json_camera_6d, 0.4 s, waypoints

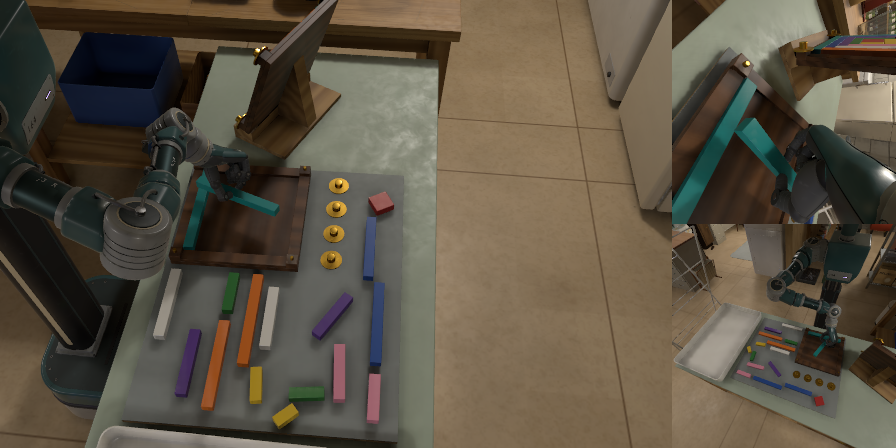R -214 -61 1363, 33 86 40, 46 -51 72, 9, tips 17 30 107, 18 63 108, 6 45 62, -10 43 56, -22 42 50. Base. Camera 1144, -1 -59 -81
{"arm": {"position": [-0.214, -0.061, 1.363], "rotation": [-0.824, 0.051, 0.564, 0.463, -0.514, 0.723], "gripper": 0.009, "thumb": [0.017, 0.030, 0.107], "index": [0.018, 0.063, 0.108], "middle": [0.006, 0.045, 0.062], "ring": [-0.010, 0.043, 0.056], "little": [-0.022, 0.042, 0.050]}, "base": [0.000, 0.000, 0.000]}

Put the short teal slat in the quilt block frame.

{"arm": {"position": [-0.191, -0.105, 1.409], "rotation": [-0.875, 0.256, 0.412, 0.193, -0.596, 0.780], "gripper": 0.000, "thumb": [0.018, 0.038, 0.102], "index": [0.020, 0.054, 0.104], "middle": [0.006, 0.044, 0.063], "ring": [-0.010, 0.043, 0.056], "little": [-0.022, 0.042, 0.050]}, "base": [0.000, 0.000, 0.000]}
